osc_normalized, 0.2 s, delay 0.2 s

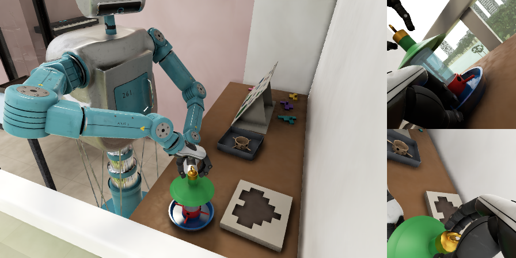R 492 -177 197, 0 -1 -100, 74 67 -1, 40, tips 15 19 124, 23 74 125, 7 74 125. L 452 -112 22, 28 -41 -87, -49 72 -50, 0, tips 15 -41 124, 21 -55 125, 3 -57 125. Base. Camera 767 -711 757, -38 74 -55, 88 47 3

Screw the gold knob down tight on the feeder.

[0.001, 0.002, 0.002, -0.003, 0.003, 0.025, 0.55, -0.001, 0.022, 0.000, 0.000, -0.023, 0.000, 0.000, -0.020, 0.000, 0.000, 0.000, 0.000, 0.000, 0.000, 0.000, 0.99, 0.000, 0.000, 0.000, 0.000, 0.000, 0.000, 0.000, 0.000, 0.000, 0.000, 0.000, 0.000]
